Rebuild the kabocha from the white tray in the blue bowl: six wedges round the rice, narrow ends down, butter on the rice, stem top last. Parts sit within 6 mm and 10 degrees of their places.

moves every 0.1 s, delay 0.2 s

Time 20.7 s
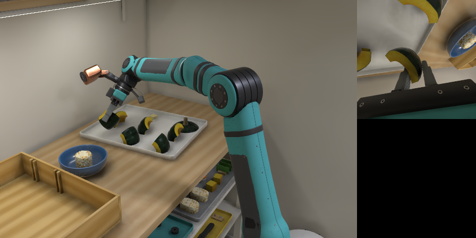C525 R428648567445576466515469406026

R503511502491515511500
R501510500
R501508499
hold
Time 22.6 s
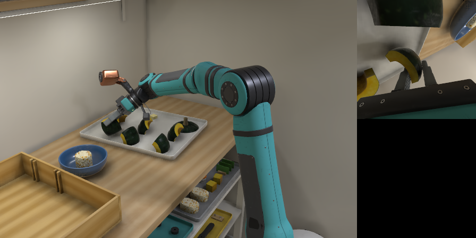C525 R429653568424558472499456410026

R513505501500495489509
R509505499500491480509
R507505498500487473509
R505504498500485468509
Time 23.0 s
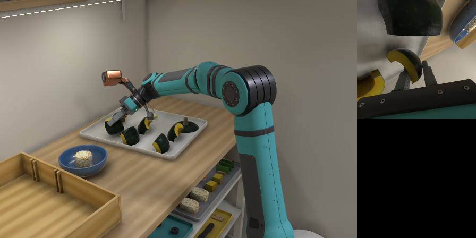C525 R433654568426561471499455411027

R504503498500484466509
R504502498499484466500
R504500498499484466500
R505499498500485469500
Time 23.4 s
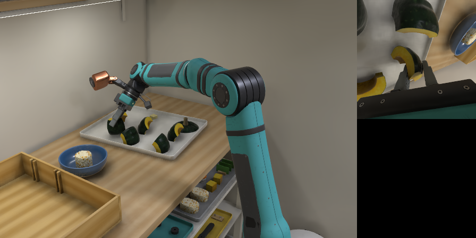C525 R435655568453579461499456410028

R504498499500487474497
R503498499500491482496
hold
hold
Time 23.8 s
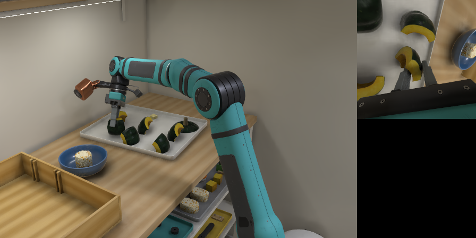C525 R436655568490589456498456410026

hold
hold
R500499499500500500496
R500499499500500500509
